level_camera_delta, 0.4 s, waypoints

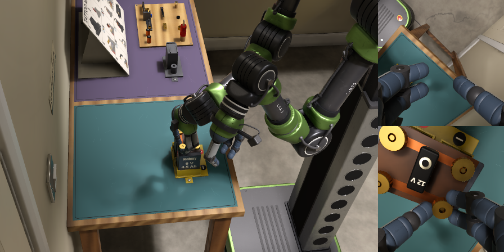R 56 1236 1019, 0 100 -2, 62 -1 -79, 13, tips 0 -16 145, 12 14 146, -12 14 146. L 136 952 756, 0 100 0, -68 0 -74, 25, tips 0 21 145, 12 -21 147, -12 -20 147. Base. Camera 1365, 5 75 66, 100 -6 0

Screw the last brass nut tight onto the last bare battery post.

R501500502502552500487t500508497i500495498m500496498 L500500499t500500500i500501500m500500500 B500500500
